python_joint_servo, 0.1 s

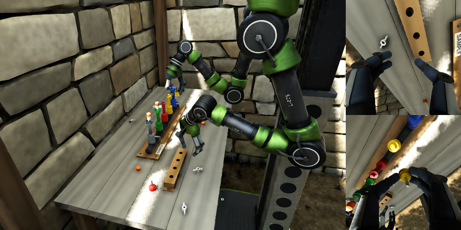R joints -5 5 134 25 -107 153, 445 -150 996, -3 -3 -100, -70 -71 4, 17, tips 0 -15 143, 12 19 146, -12 19 147. L joints -12 -33 142 11 -70 164, 301 155 879, 0 0 -100, 89 -46 0, 48, tips 0 33 145, 12 -32 147, -12 -32 146. Torso joints 621. Base. Camera 133 889 1476, 27 -83 -50, -96 -28 -5
right.servo_j([-0.079, 0.079, 2.334, 0.434, -1.861, 2.675])
right.gripper.move(0.017)
right.move_thumb(0.000, -0.015, 0.143)
right.move_index(0.012, 0.019, 0.146)
right.move_middle(-0.012, 0.019, 0.147)
left.servo_j([-0.201, -0.583, 2.480, 0.194, -1.225, 2.860])
left.gripper.move(0.048)
left.move_thumb(0.000, 0.033, 0.145)
left.move_index(0.012, -0.032, 0.147)
left.move_middle(-0.012, -0.032, 0.146)
torso.move(0.621)
base.move(0.000, 0.000, 0.000)

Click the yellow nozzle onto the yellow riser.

right.servo_j([-0.044, 0.174, 2.240, 0.364, -1.838, 2.738])
right.gripper.move(0.003)
right.move_thumb(0.000, 0.013, 0.128)
right.move_index(0.012, -0.009, 0.133)
right.move_middle(-0.012, -0.010, 0.133)
left.servo_j([-0.025, -0.733, 2.482, 0.252, -1.093, 2.753])
left.move_thumb(0.000, 0.032, 0.145)
